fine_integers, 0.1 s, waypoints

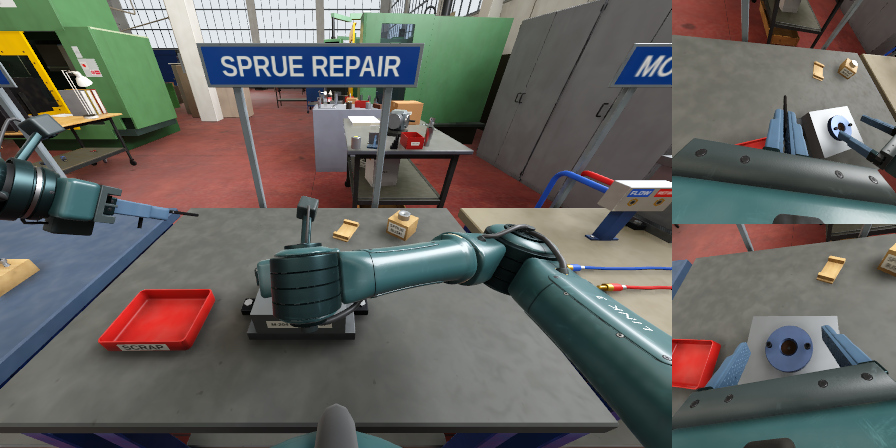R 413 67 145, 74 18 -64, 25 -97 1, 100. L 442 305 241, 67 -40 -63, -40 -91 14, 4. Base. Head 0 34. Camera 118 0 441, 82 0 -57, 0 -100 0
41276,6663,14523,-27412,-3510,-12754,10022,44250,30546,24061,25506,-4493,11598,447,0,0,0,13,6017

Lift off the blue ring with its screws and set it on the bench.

42024,6735,13035,-27406,-3518,-12753,10022,44258,30437,24117,25502,-4496,11602,0,-15,3,0,191,5837
